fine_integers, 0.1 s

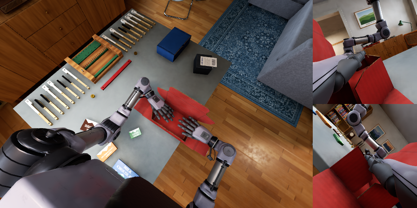R 384 -100 777, 21 51 -84, -8 86 50, 29, tips 53 105 75, 30 144 97, 5 153 102, -20 142 101, -44 122 85. L 354 108 776, -35 -45 -82, 7 86 -50, 29, tips 56 -104 74, 30 -143 97, 5 -153 102, -20 -145 97, -44 -122 85. Base. Camera 204 29 1523, 27 17 -95, 55 -84 0
38391,-9993,77704,-240,28091,7732,2887,5327,10464,7451,3032,14354,9709,500,15347,10180,-1976,14181,10134,-4427,12204,8538,35379,10778,77556,-2319,-27157,7113,2947,5573,-10372,7414,3030,-14341,9725,500,-15297,10219,-2011,-14472,9734,-4435,-12237,8492,0,0,0

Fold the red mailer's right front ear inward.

38111,-10160,77046,-337,27928,7660,3281,6195,10068,7447,3066,14364,9721,500,15342,10179,-1968,14263,9959,-4441,12201,8540,34776,11048,77294,-2088,-27278,7195,2989,5571,-10376,7412,3022,-14358,9740,500,-15297,10220,-1979,-14490,9717,-4382,-12207,8542,1,-6,-2
